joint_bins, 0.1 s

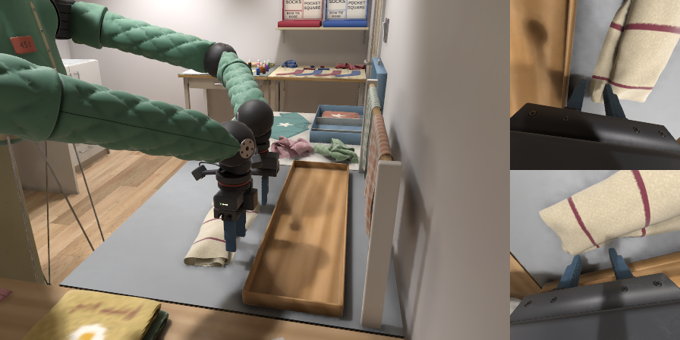R joints 89 54 -112 104 -97 68 -119, 745 -333 39, 0 0 -100, 18 98 0, 50. L joints 74 13 -92 86 -105 83 -22, 766 -144 38, 0 0 -100, -99 10 0, 32. Torso joints 716. Base. Camera 875 -1063 494, -11 92 -38, 99 12 -1

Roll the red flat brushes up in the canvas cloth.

128 128 128 128 128 128 127 109 128 128 128 128 128 128 128 74 128 128 128 128
